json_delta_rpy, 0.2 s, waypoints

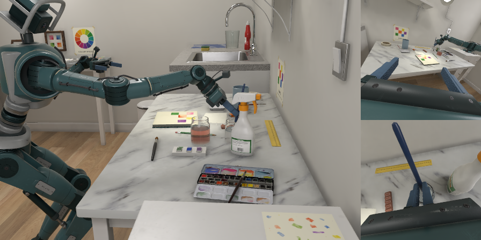R 699 -503 118, 63 -32 -71, -45 -89 0, 9. L 438 326 205, 55 -83 -7, -84 -55 1, 110. Base. Camera -7 -1590 507, 38 87 -31, 91 -41 -3

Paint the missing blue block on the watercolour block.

{"right": {"position": {"x": -0.1, "y": 0.1, "z": 0.6}, "rotation": {"roll": 0.2, "pitch": 0.3, "yaw": -0.1}, "grip": 0.00}, "left": {"position": {"x": -0.1, "y": -0.1, "z": 0.1}}, "base": {"forward": 0.4, "left": -0.1, "turn_left": 0.0}}
